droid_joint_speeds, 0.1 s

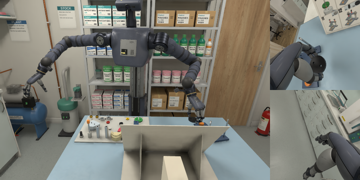R joints -3 87 -19 101 -131 43 -123, 475 -541 185, 0 0 -100, 91 -42 0, 96, tips 15 -12 123, 21 106 124, 4 106 125, -13 107 122, -28 104 102. L joints -50 46 24 123 15 -61 67, 295 497 97, 0 -1 -100, -70 -72 1, 51, tips 15 -13 124, 24 -79 125, 6 -79 125, -10 -43 56, -22 -41 51. Torso joints 920. Base. Camera 1217 436 615, -88 -30 -37, -33 94 1

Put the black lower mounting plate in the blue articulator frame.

[0.00, -0.04, -0.01, -0.02, -0.03, -0.01, 0.00, 0.00, 0.000, 0.000, 0.000, 0.000, 0.000, 0.000, 0.000, 0.000, 0.000, 0.000, 0.000, 0.000, 0.000, 0.000, 0.000, 0.22, -0.17, 0.05, -0.29, -0.05, -0.31, 0.22, 0.62, 0.000, 0.000, 0.000, 0.000, 0.000, 0.000, 0.000, 0.000, 0.000, 0.000, 0.000, 0.000, 0.000, 0.000, 0.000, 0.014, 0.000, 0.000, 0.00]
